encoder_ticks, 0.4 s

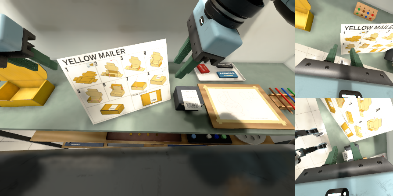R joints 132 38 -71 121 106 -92 0, 399 -93 300, 20 25 -95, 98 -7 18, 40. L joints 146 64 -83 133 97 -99 73, 408 273 303, 45 5 -89, 8 -100 -2, 40. Torso joints 413. Base. Head -1 55. Camera 182 -2 468, 57 -1 -82, -2 -100 0
3550,2479,1243,3425,3252,999,2049,40,3710,2774,1098,3559,3147,923,2877,40,413,0,0,2048,2034,2679

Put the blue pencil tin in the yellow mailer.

3551,2478,1243,3424,3252,999,2049,40,3710,2775,1098,3559,3147,923,2877,40,413,5,-70,2056,2034,2678
